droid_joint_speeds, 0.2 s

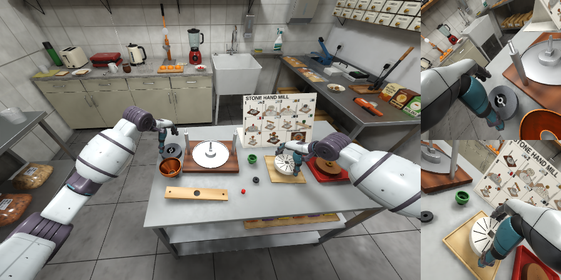R joints 31 63 -34 108 53 -53 18, 626 -379 59, -1 0 -100, 96 29 -1, 112, tips 22 -9 152, 33 123 154, 9 123 155. L joints 41 35 -27 101 38 -75 13, 726 229 104, 0 0 -100, -95 30 0, 119, tips 21 14 152, 34 -130 154, 9 -130 155. Torso joints 554. Base. Head 1 44. Camera 130 1 688, 72 1 -69, 1 -100 0

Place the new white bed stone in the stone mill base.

[0.00, 0.00, 0.00, 0.00, 0.00, 0.00, 0.00, 0.21, 0.006, 0.168, 0.001, -0.002, -0.057, 0.012, -0.005, -0.052, 0.002, 0.00, 0.00, 0.00, 0.00, 0.00, 0.00, 0.00, 0.00, 0.000, 0.000, 0.000, 0.000, 0.000, 0.000, 0.000, 0.000, 0.000, 0.000, 0.000, 0.000, 0.00, 0.00, 0.00]
